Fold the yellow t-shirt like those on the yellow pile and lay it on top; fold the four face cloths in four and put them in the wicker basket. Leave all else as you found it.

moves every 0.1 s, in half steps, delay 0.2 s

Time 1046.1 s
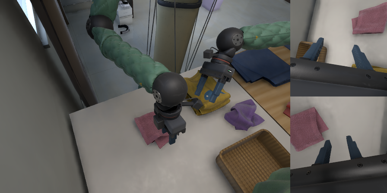C556 R518639300509598480541478411038e448610418 L553627333466566434466557575071e693581403

R494554514512500506500
R496548512512500504500
R498544512510500504497
R496540512508500504497
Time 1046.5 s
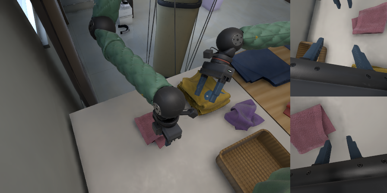C556 R517653303505599490541489410038e451612418 L553627334466566434466557575071e693581403

R496534510506500504497
R496518506504500502500
hold
hold
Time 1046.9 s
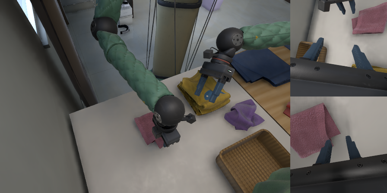C556 R517660305502600495542494409035e453612418 L553627333466566434466557575071e693581403

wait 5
R496498502 L496498502
hold
L496498502
hold
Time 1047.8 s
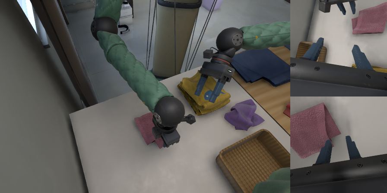C556 R517660305502600495542495409035e453612418 L553628333466566434466557575071e692581403

hold
R500504502502500500500
R500512502504500502500
R500518500506500504500
R500522500508500504500
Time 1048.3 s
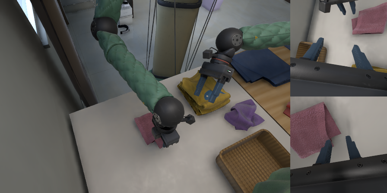C556 R517661305502600496542496409035e454612417 L552628333466566433466557575071e692581402

R502524500510500504500
R500528500510500504500
R500526500508500504500
R498526502506500502500
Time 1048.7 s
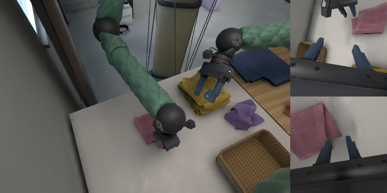C556 R517666304499600502542502409035e456612415 L552628333466566434466557575071e692581402

R500526502
R498526504
R500520502
R498516502
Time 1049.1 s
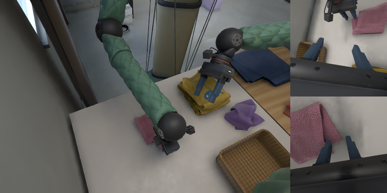C556 R517673304498600506542507409035e460611413 L552628333466566434466557575071e692581402

hold
R498500502
hold
hold
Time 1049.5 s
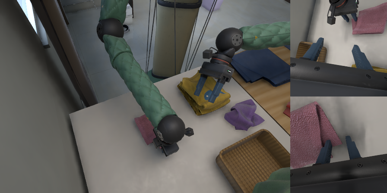C556 R517676304497600506542507409035e460611413 L552628333466566434466557575071e692581402

R498500502
R498502502
hold
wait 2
R498500504
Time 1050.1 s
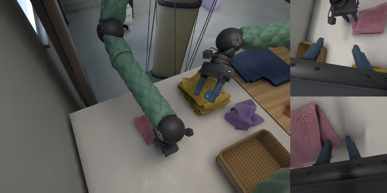C556 R517676304497600506542507409035e460612414 L552628333466566434466557575071e692581402

R498502504
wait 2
R500500502
hold
R498500502
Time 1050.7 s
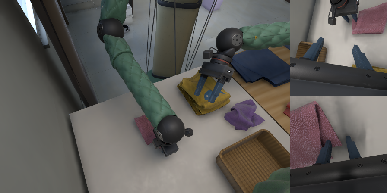C556 R517677304497600506542507409035e460612414 L552628333466566434466557575071e692581402

R498500502
hold
hold
R498502502
hold
R498502502
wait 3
R500504500500500500495
R500504498500500500490
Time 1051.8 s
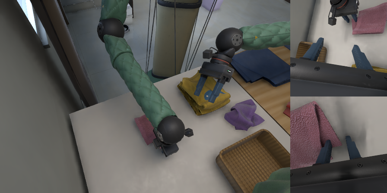C556 R517677304497600507542507409035e461612413 L552628333466566434466557575071e692581402

R500504496
R502504496498500500494
R502504496
R502504498498500500494
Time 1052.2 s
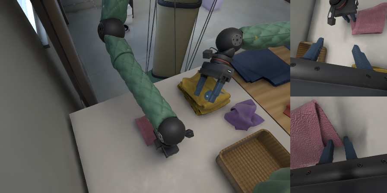C556 R517677303497600507542508409020e462611412 L552628333466566433466557575071e692581402

R502504498
R502506498500500498495
R502506496
R502506496498502500494
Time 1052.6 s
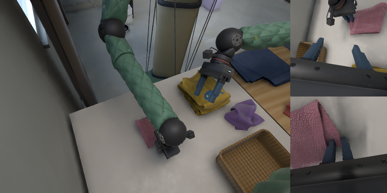C556 R518677302497600507542508409012e463610411 L552628333466566433466557575071e692581402

R502506496498500500494
hold
R500508500
hold
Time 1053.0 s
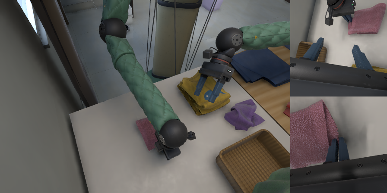C556 R518677301497600507542508409005e463610410 L552628334466566433466557575071e692581402

hold
R500508502
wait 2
R500494502496502498500
R500482502494502498500
R498468502492500496500
R498458504492500496495
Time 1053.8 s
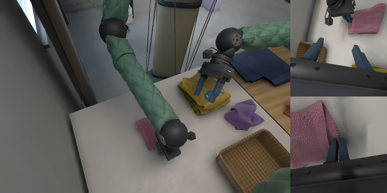C556 R519677301497600506541507409004e463610410 L552628333466566434466557575071e692581402

R498452504492500496500
R498450504492500496500
R498448502492500496500
R498448502492500496500e496500502
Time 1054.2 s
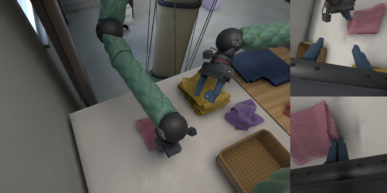C556 R519668301499600500541500409002e458611413 L552627333466566433466557575071e692581402

R498448502488500494500
R498448504484500492500
R498446504482500492500
R498446506480500490500
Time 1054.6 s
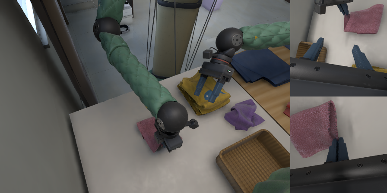C556 R518659301502600494541494409002e456612415 L552628333466566434466557575071e692581402

R500446508480500490500
R500448508480500490500
R502446508478500490500
R498448508478500490500
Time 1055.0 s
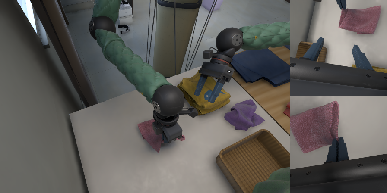C556 R518649302508598481540479411002e450613420 L552628333466566434466557575071e692581402

R500446506478500490500
R500446508478500490500
R500446508478500490500
R498444506478500490500e492508520
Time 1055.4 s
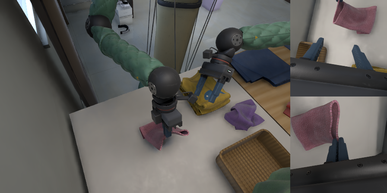C556 R519637303516592465538462416002e443615427 L552628333466566434466557575071e692581402

R500442504480498490500e496508518
R500442504480500490500
R498438502478500490500
R498440502480500490500
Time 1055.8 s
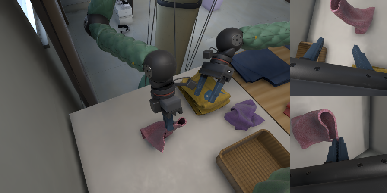C556 R519625304522585452535447423002e441617432 L552628333466566434466557575071e692581403

R498438502480500490500
R500438502480500490500
R500440504482500492500
R498440502482500492500e502502502
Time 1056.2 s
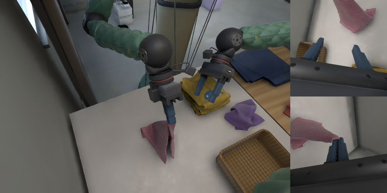C556 R519615304527577442532436430002e439617435 L552628333466566434466557575071e692581402

R498442502484500492500e504502502
R498446502484500492500e502502502
R498446502484500494500
R498450502486500494500
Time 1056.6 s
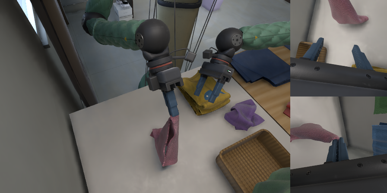C556 R519602304531567432527425439002e438618437 L552628333466566434466557575071e692581402

R498452502486500494500
R498456504488500494500
R498458504488500494500
R500464502490500494500e508502496
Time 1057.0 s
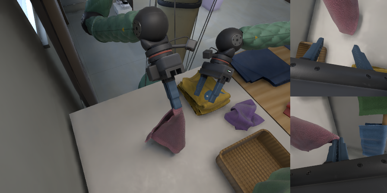C556 R519592304534558426524419447002e436617437 L552628333466566434466557575071e692581402

R500478502e510502496
hold
R498496502498500500500
hold
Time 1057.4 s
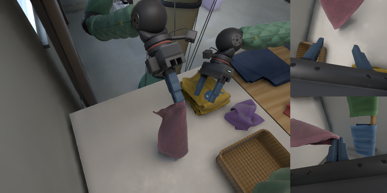C556 R519586304535553423522415451002e437618438 L552628333466566433466557575071e692581402

hold
hold
hold
hold
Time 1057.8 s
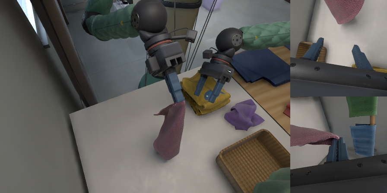C556 R519586304535553423522415452002e437618438 L552628333466566434466557575071e692581403

hold
hold
hold
hold
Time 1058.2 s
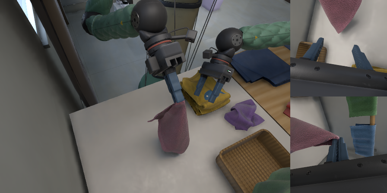C556 R519586304535553423522415452002e437618438 L552628333466566434466557575071e692581403

hold
hold
hold
hold
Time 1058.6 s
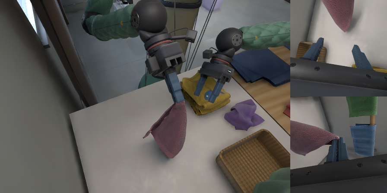C556 R519586304535553423522415452002e437618438 L552628333466566434466557575071e692581403

hold
hold
hold
hold
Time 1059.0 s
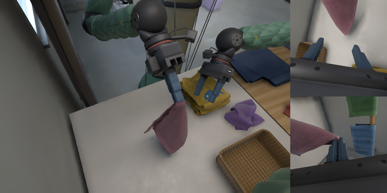C556 R519586304535553423522415452002e437618438 L552628333466566434466557575071e692581403

hold
hold
hold
hold
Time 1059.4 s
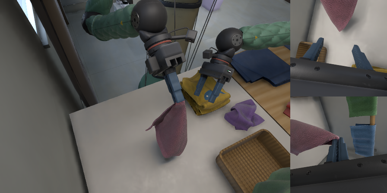C556 R519586304535553423522415452002e437618438 L552628333466566434466557575071e692581403

hold
hold
hold
hold
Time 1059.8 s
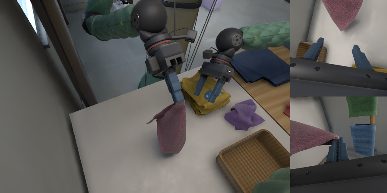C556 R519586304535553423522415452002e437618438 L552628333466566434466557575071e692581403

hold
hold
hold
hold
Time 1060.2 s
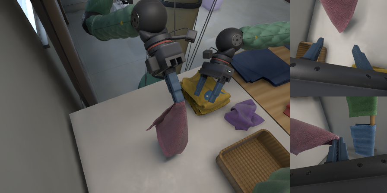C556 R519586304535553423522415452002e437618438 L552628333466566434466557575071e692581403

hold
hold
hold
hold
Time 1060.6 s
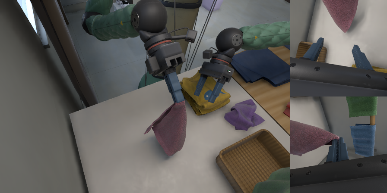C556 R519586304535553423522415452002e437618438 L552628333466566434466557575071e692581403

hold
hold
hold
hold
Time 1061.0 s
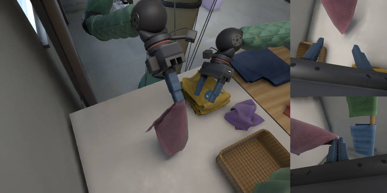C556 R519586304535553423522415452002e437618438 L552628333466566434466557575071e692581403

hold
hold
hold
hold
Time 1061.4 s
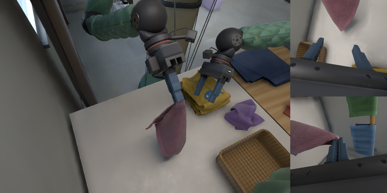C556 R519586304535553423522415452002e437618438 L552628333466566434466557575071e692581403

hold
hold
hold
hold
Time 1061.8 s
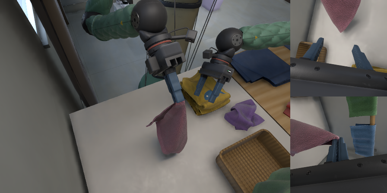C556 R519586304535553423522415452002e437618438 L552628333466566434466557575071e692581403

hold
hold
hold
hold
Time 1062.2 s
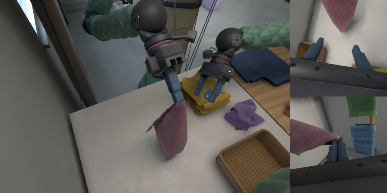C556 R519586304535553423522415452002e437618438 L552628333466566434466557575071e692581403

hold
hold
hold
hold
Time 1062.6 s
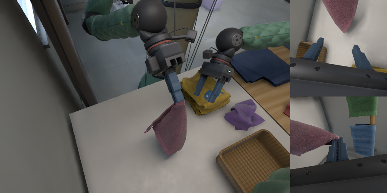C556 R519586304535553423522415452002e437618438 L552628333466566434466557575071e692581403

hold
hold
hold
hold
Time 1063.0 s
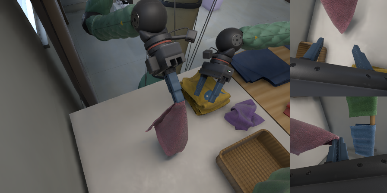C556 R519586304535553423522415452002e437618438 L552628333466566434466557575071e692581403

hold
hold
hold
hold
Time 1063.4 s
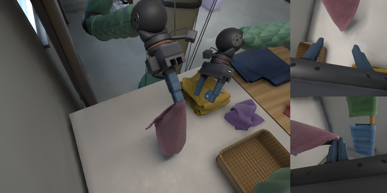C556 R519586304535553423522415452002e437618438 L552628333466566434466557575071e692581403

hold
hold
hold
hold
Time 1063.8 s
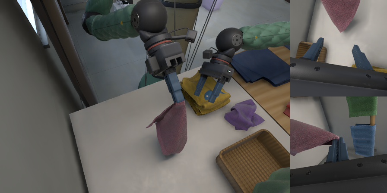C556 R519586304535553423522415452002e437618438 L552628333466566434466557575071e692581403

hold
hold
hold
hold
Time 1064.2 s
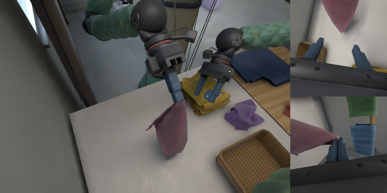C556 R519586304535553423522415452002e437618438 L552628333466566434466557575071e692581403

hold
hold
hold
hold
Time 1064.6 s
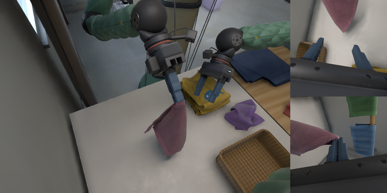C556 R519586304535553423522415452002e437618438 L552628333466566434466557575071e692581403

hold
hold
hold
hold
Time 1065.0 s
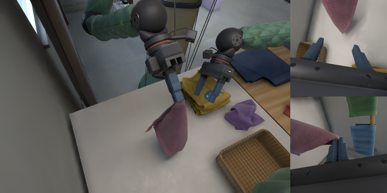C556 R519586304535553423522415452002e437618438 L552628333466566434466557575071e692581403

hold
hold
hold
hold
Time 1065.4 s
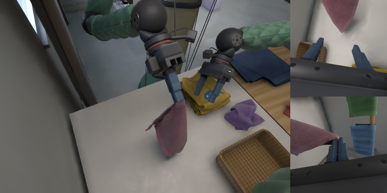C556 R519586304535553423522415452002e437618438 L552628333466566434466557575071e692581403

hold
hold
hold
hold
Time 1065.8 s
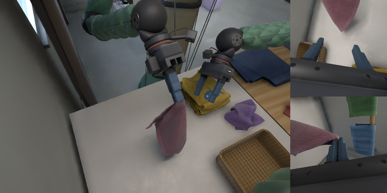C556 R519586304535553423522415452002e437618438 L552628333466566434466557575071e692581403

hold
hold
hold
hold
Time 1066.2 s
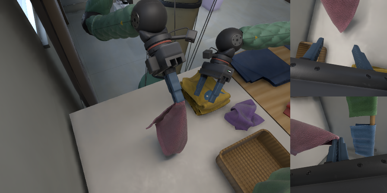C556 R519586304535553423522415452002e437618438 L552628333466566434466557575071e692581403

hold
hold
hold
hold
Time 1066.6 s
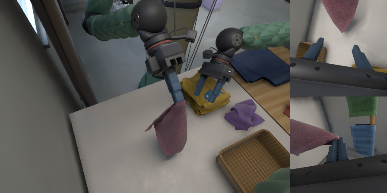C556 R519586304535553423522415452002e437618438 L552628333466566434466557575071e692581403

hold
hold
hold
hold
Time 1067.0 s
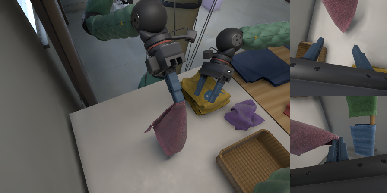C556 R519586304535553423522415452002e437618438 L552628333466566434466557575071e692581403

hold
hold
hold
hold
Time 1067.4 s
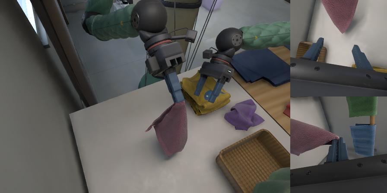C556 R519586304535553423522415452002e437618438 L552628333466566434466557575071e692581403

hold
hold
hold
hold
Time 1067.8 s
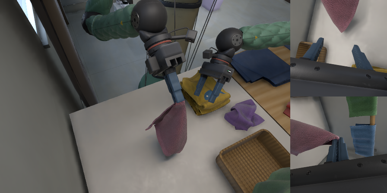C556 R519586304535553423522415452002e437618438 L552628333466566434466557575071e692581403

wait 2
R506492506500504500500 L504498512502500500497
R516488508500510500500 L512500522504500500500
R524486510502514500500 L518500530506498498500
R526486512502514500500 L522500534506498498490
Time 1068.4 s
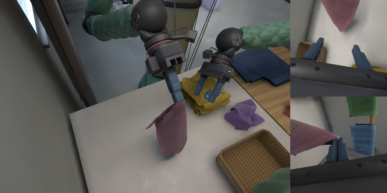C556 R519586304535553423521415451002e438618438 L553628334466567434466557575071e693581403

R526486512502514500500 L524500536508498500500e518486508
R528488512502516500500 L524502540510498500495e522484510
R530490512502518500500 L524500542510498500500e520486512
R528492512502520502500 L526502544510498498495e520490514
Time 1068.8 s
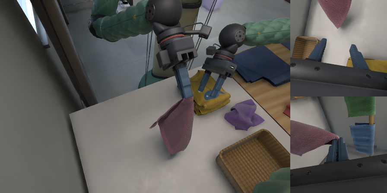C556 R526584306526555420516416448002e449621435 L558628341467570437465552578052e698578406

R530494512504520502500 L526502544510498498500e522490514
R532494512504520500500 L526504542508496498496e520488514
R532494514504522500500 L522502540508496500500e520488514
R532496516504522500500 L520500536508498500497
